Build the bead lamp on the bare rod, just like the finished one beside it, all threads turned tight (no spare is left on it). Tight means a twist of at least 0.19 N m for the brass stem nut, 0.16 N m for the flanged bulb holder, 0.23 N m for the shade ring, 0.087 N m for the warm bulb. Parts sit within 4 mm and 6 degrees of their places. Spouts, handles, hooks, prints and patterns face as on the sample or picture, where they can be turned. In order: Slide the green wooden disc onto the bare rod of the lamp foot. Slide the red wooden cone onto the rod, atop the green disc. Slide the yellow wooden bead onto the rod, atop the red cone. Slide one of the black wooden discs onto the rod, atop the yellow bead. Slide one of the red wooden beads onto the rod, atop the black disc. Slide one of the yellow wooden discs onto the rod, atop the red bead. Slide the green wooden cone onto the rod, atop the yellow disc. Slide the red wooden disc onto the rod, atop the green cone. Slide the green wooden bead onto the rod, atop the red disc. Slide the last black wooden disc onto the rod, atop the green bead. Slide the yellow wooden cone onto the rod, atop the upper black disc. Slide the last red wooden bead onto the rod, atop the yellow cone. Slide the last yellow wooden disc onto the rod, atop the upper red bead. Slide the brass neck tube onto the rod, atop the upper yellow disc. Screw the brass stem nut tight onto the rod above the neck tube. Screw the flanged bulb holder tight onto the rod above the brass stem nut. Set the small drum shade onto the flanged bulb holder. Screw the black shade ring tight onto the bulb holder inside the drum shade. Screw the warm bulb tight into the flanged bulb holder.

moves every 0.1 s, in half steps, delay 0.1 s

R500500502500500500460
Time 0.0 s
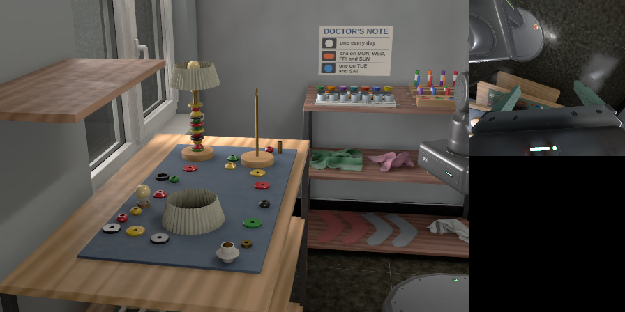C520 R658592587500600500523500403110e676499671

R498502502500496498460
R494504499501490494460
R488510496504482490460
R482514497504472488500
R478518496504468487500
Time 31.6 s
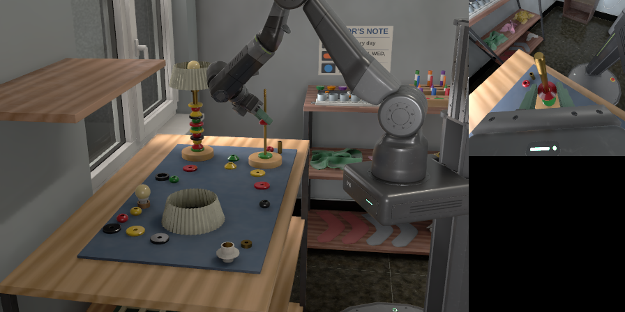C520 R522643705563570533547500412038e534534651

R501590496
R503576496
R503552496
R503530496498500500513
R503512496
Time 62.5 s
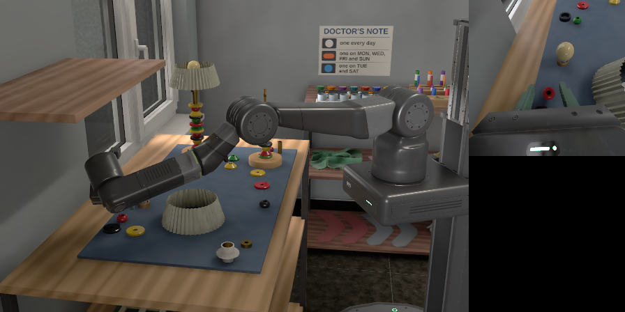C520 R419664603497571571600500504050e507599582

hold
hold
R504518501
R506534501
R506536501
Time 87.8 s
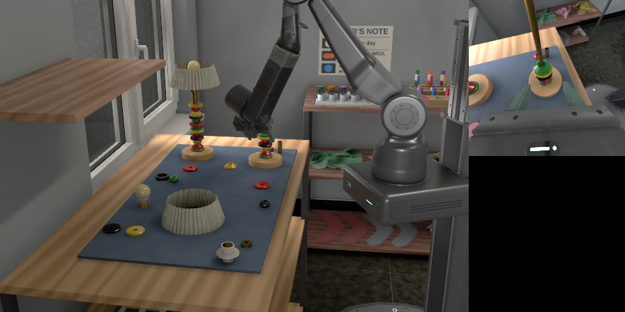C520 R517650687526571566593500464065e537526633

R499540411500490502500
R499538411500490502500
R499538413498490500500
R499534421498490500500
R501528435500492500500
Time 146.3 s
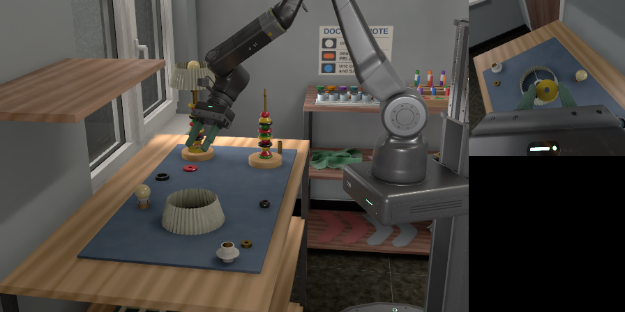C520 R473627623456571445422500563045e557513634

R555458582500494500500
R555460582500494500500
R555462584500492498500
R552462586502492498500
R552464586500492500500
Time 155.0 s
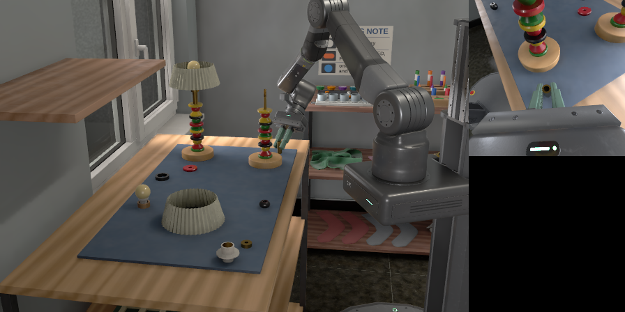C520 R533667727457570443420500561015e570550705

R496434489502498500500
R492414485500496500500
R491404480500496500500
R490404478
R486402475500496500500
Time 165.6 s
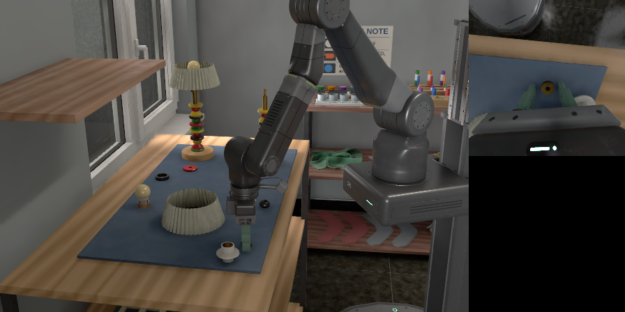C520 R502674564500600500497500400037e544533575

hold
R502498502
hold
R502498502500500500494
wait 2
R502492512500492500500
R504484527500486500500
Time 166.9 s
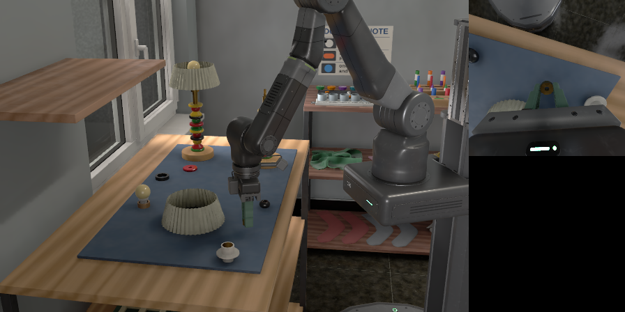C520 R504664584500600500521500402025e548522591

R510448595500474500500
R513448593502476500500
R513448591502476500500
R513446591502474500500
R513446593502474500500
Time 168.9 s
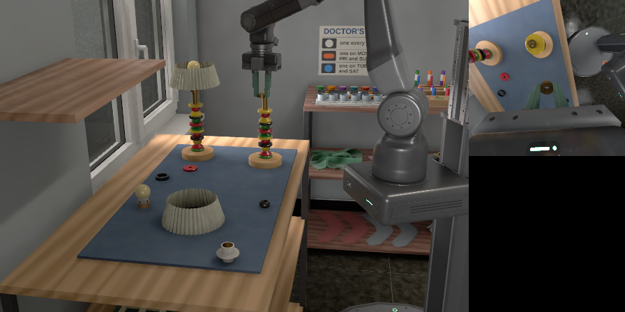C520 R518609691500600499595500467025e579505638

R513488579502484500500
R509492554502488500500
R507496532502492500500
R504498513
hold
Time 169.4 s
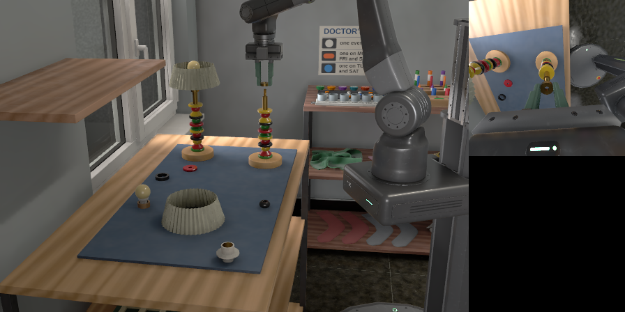C520 R520607704500600500597500477025e577506644

hold
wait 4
R501500496
R501500494
R501498496
hold
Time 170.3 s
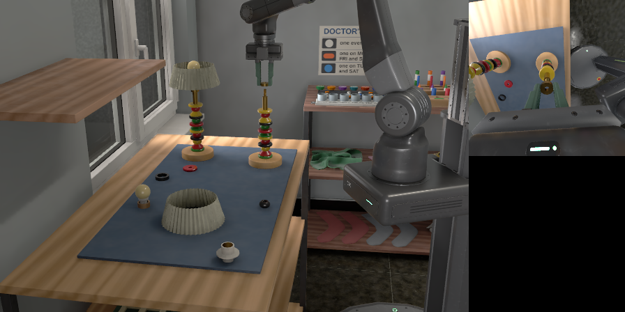C520 R520607704500600500597500477025e577506644

hold
R502506498
R503514496
R502516498
R502518498
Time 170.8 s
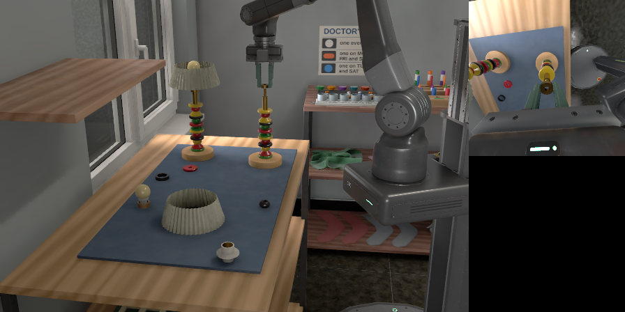C520 R520610704500600500597500477025e576507644

R502522498
R502524498
R500518498
R501512496
R502506498
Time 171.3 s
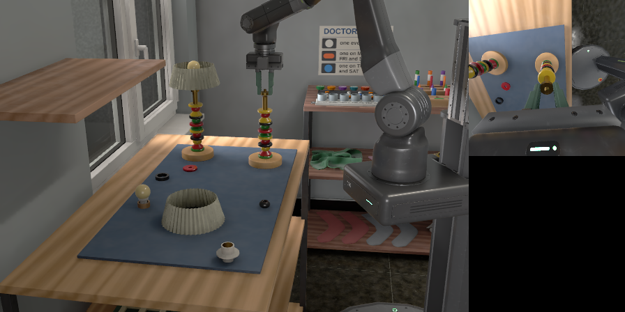C520 R521615704500600500597500477025e574508646

R502506498
hold
hold
R500504498500544500500
R500504498500590500500
R500502498500606500500
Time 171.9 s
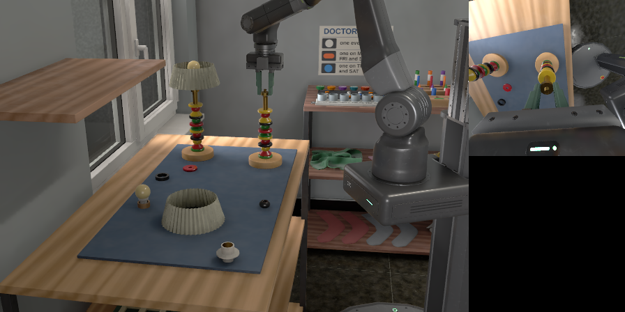C520 R521615704499600500589501455025e574508646

R500502498498606500500
R500502498498606500500
R502502498500606500500
R502502498498608500500
R502502498498608500500
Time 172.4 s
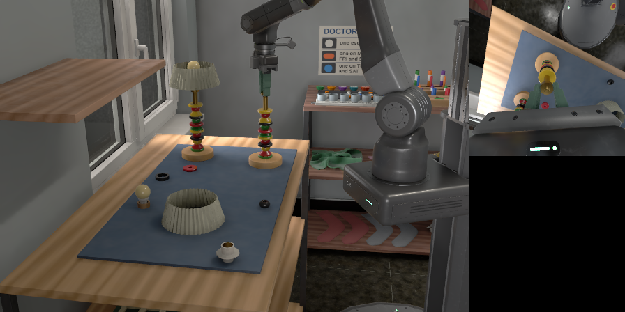C520 R521615704500600500500500400025e574508646

R500504498500606500500
R500502498498606500500
R502502498498608500500
R503504496500608500500
R501504496500606500500
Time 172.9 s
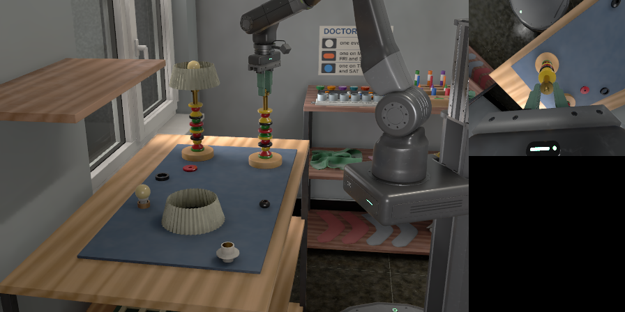C520 R521615704500600500421500439025e573508646

R501504496500606500500
R501504496500608502500
R500504498500608502500
R500504498500606500500
R501504496500606500500
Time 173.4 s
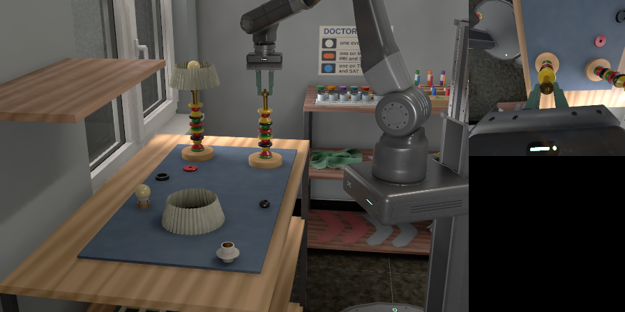C520 R521615704500600500406500534025e573508646

R501504496500608502500
R501504496500608500500
R500504498500606500500
R500504498500606500500
R500504498500608500500
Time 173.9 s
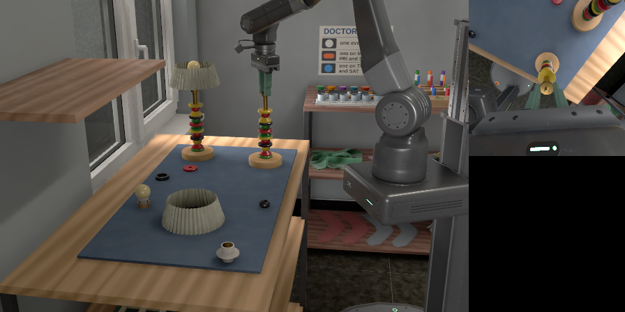C520 R521615704500600500479500598025e573508646

R500504498502600500500
R500504498500562500500
R500502498500522500500
hold
hold
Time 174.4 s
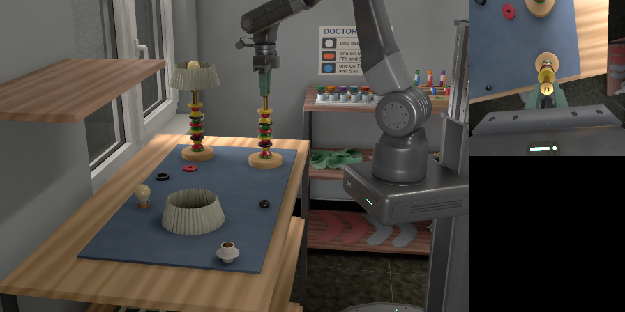C520 R521615704500600500536500593025e574508646

R500504498500500500513
hold
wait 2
R500502498
hold
R502498498502494500500
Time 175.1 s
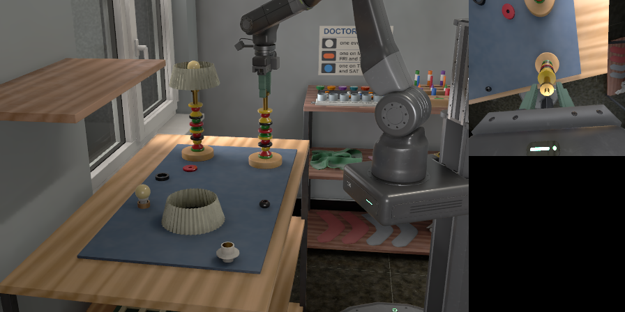C520 R521616704500600500536500593038e573508646

R502498498500456500500
R500496498500414500500
R500496498500396500500
R500496498500392500500
R500498498500392500500
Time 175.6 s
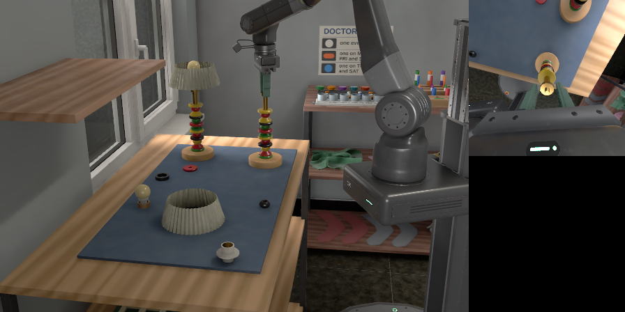C520 R520615704500600500454500589038e573508646

R502498498500392500500
R502500498500392502500
R502500498500392502500
R500498498500394500500
R500498498500394500500
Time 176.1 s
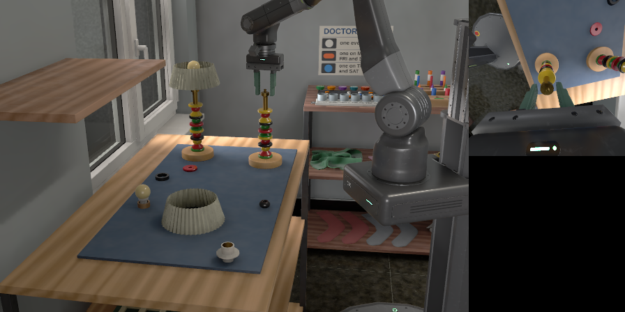C520 R521615704500600500400500506038e574508646

R500500498500392500500
R502500498500392500500
R502498498500392500500
R502498498500392500500
R500498498500394500500
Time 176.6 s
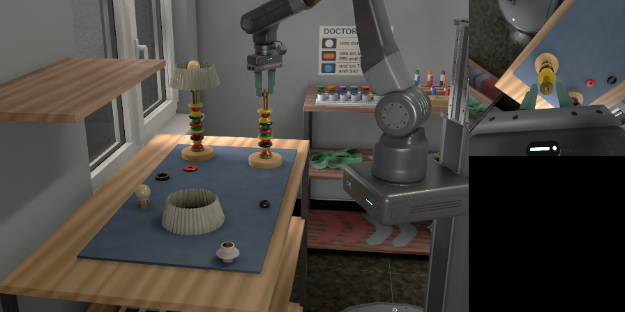C520 R521615704500600500435500424038e574508646

R500498498500394500500
R502500498500392500500
R502500498502392500500
R502498498502392500500
R500498498500392500500
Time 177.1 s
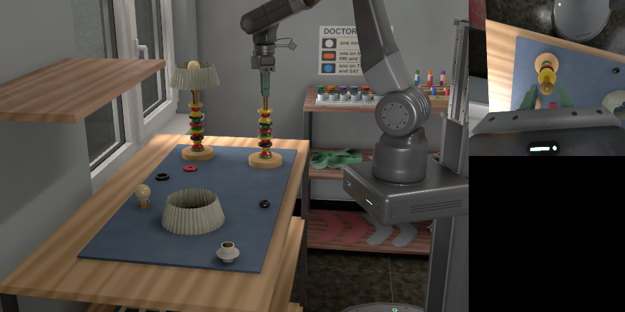C520 R521615704500600500532500405038e574508646

R500500498500392500500
R500500498500394500500
R502498498500394500500
R502498498500392500500
R502498498500392500500
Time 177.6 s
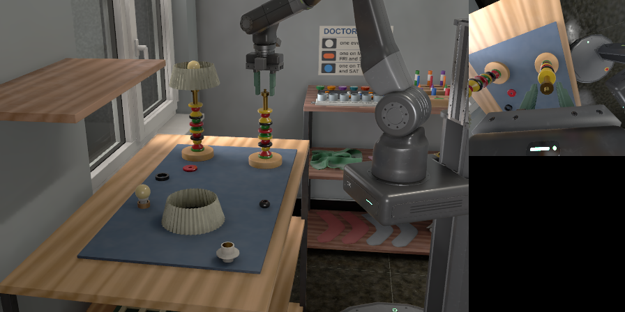C520 R521615704500600500598500478038e573508646

R500498498500392500500
R500498498500392502500
R500500498500400502500
R502500498500438500500
hold
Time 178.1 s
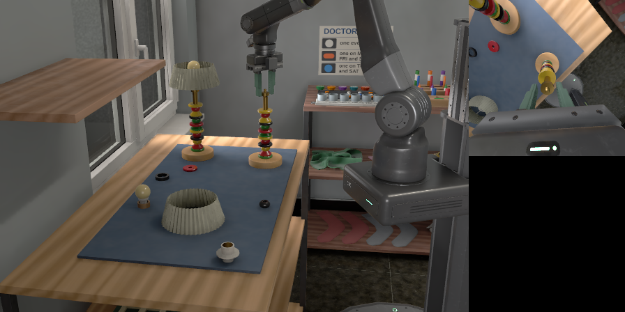C520 R521616704500600500578500563038e574508646

hold
R500498498500500500482
hold
hold
hold
hold
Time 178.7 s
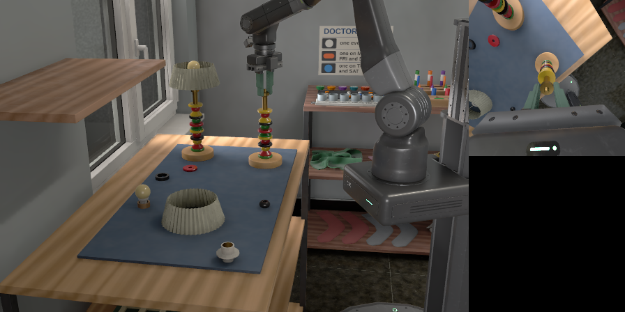C520 R521615704500600500578500563026e573508646

hold
R500498498500508500492
R500500498500546500500
R500502498500586500500
R500502498500604500500
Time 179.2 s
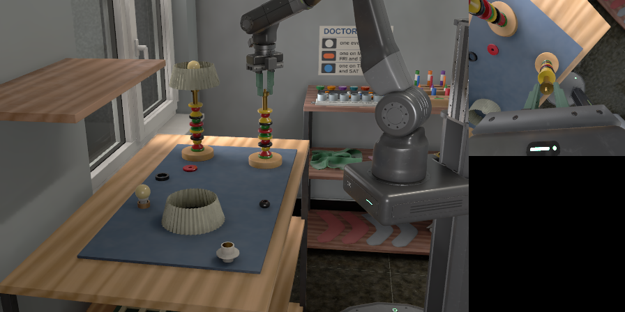C520 R521615704500600500597500523026e573508646

R500502498500608500500
R500502498500608500500
R500502498500608500500
R500502498500608500500
R500502498500608500500
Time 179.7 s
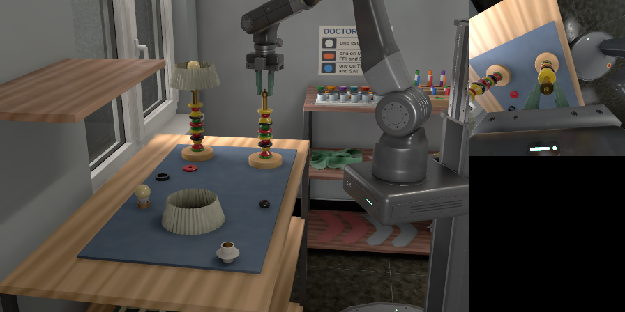C520 R521616704500600500577500436026e574508646

R500502498500608500500
R500502498500608500500
R500502498500608500500
R500502498500608500500
R500502498500608500500
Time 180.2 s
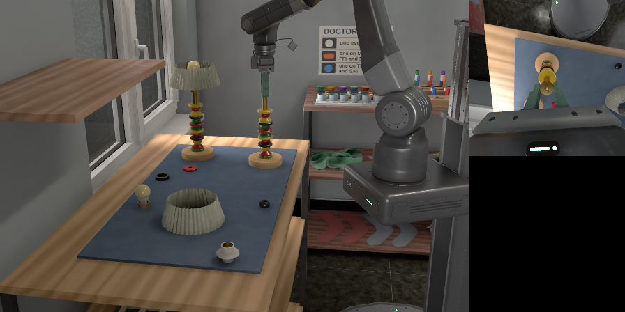C520 R521616704500600500485500401026e574508646

R500502498500608500500
R500502498500606500500
R500502498500606500500
R500502498500608500500
R500502498500608500500
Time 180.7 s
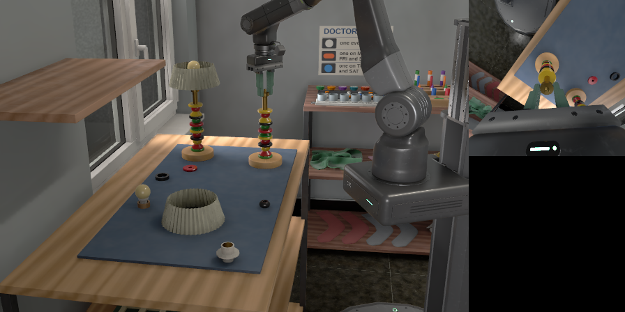C520 R521616704500600500408500462026e573508646

R500502498500608500500
R500502498500608500500
R500502498500608500500
R500502498500608500500
R500502498500608500500
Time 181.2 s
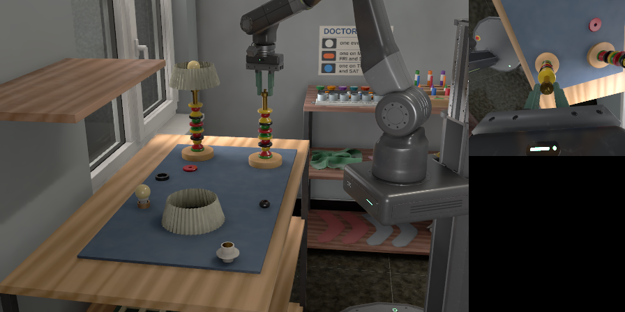C520 R521616704500600500420500559026e573508646

R500502498500608500500
R500502498500608500500
R500502498500608500500
R500502498500608500500
R500502498500600500500
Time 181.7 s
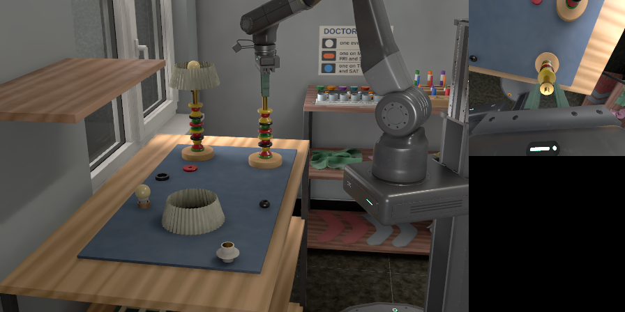C520 R521616704500600500510500600026e573508646

R500502498500562500500
R500502498500522500500
hold
hold
R500502498500498500512
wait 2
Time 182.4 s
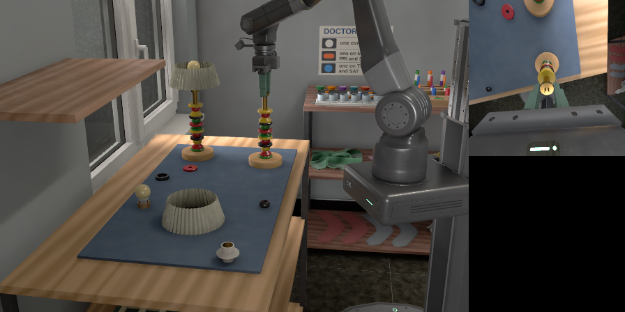C520 R521616704500600500537500593026e573508646

hold
R502500498500492500500
R502496498500454500500
R502496498500414502500
R500496498500396502500
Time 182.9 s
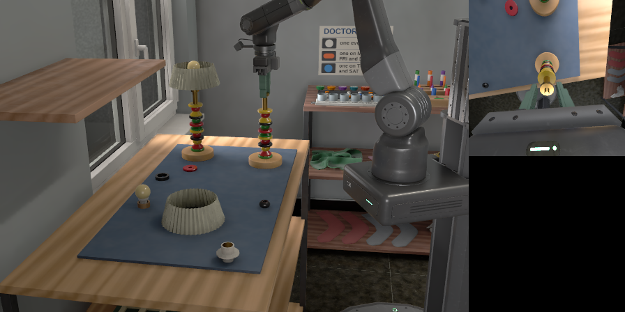C520 R521616704500600499503501600038e573508646

R500498498500394500500
R500498498502392500500
R502500498500392500500
R502498498500392500500
R500500498500392500500
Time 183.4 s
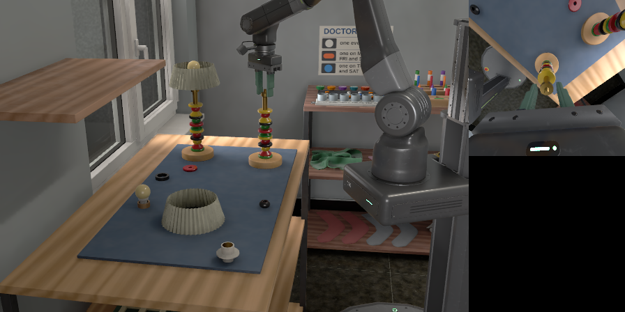C520 R521616704500600500422500563038e573508646

R502500498500394500500
R502498498500394500500
R502498498500392500500
R500498498500392500500
R500500498500392500500
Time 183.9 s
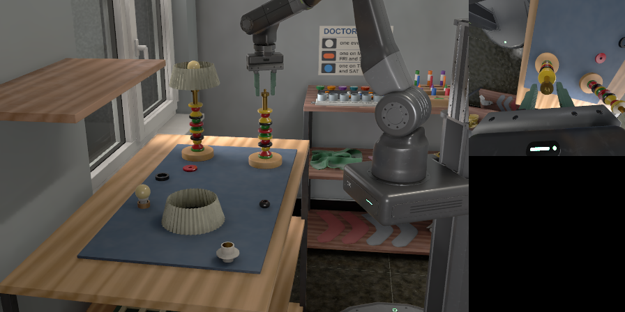C520 R521616704500600500410500456038e573508646

R500500498500392500500
R502498498500392500500
R502498498500394500500
R502498498500394500500
R500500498500392500500
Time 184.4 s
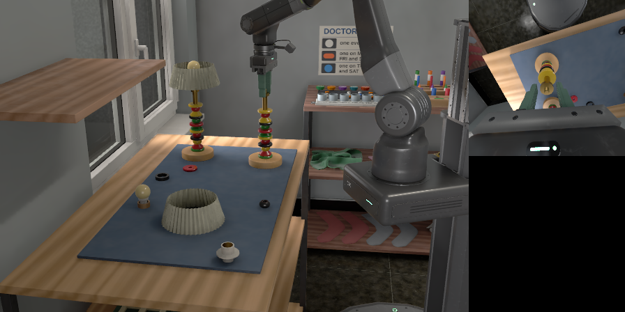C520 R521616704500600500481500402038e573508646

R500500498500392500500
R500498498500392500500
R502498498500392500500
R502498498500394500500
R502498498500394500500
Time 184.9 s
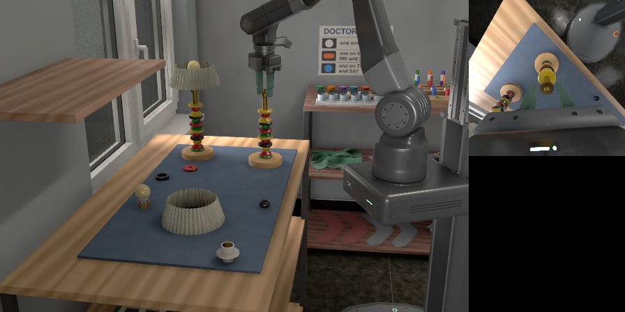C520 R521616704500600500574500433038e573508646

R500498498500392502500
R500500498500392502500
R502500498500392500500
R502498498500392500500
R500498498500400500500
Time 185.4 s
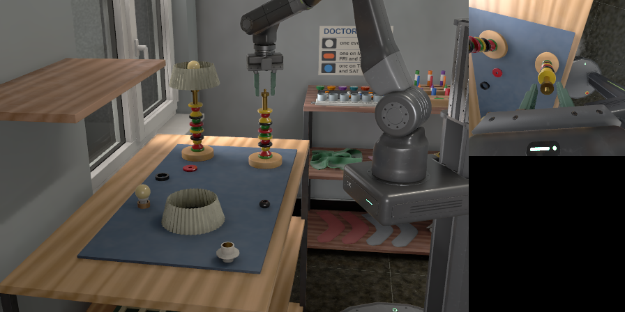C520 R521616704500600500596500529038e573508646

R500498498500438500500
hold
R502500498
R502500498500500502482
hold
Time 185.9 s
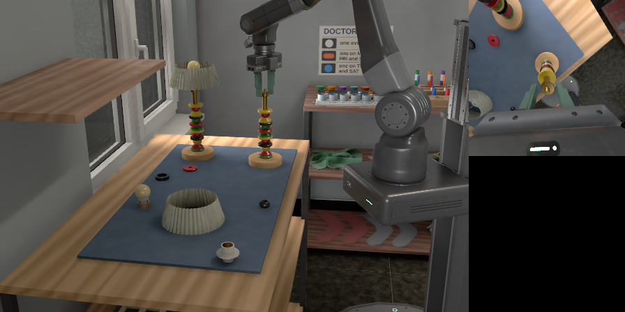C520 R521616704500600499578500563038e573508646

hold
hold
hold
hold
R500498498502508500500
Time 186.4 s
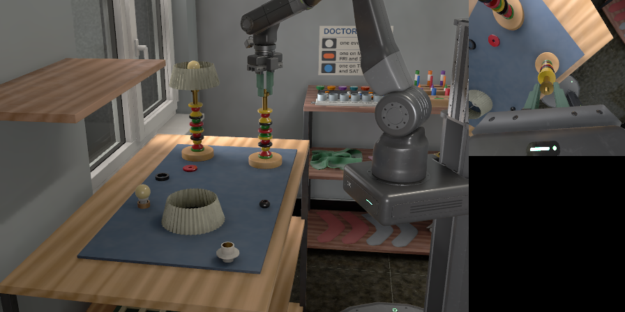C520 R521616704500600499578501563026e573508646

R500500498502546498492
R500500498500586498500
R500502498500604500500
R502502498500608500500
R500502498500608498500
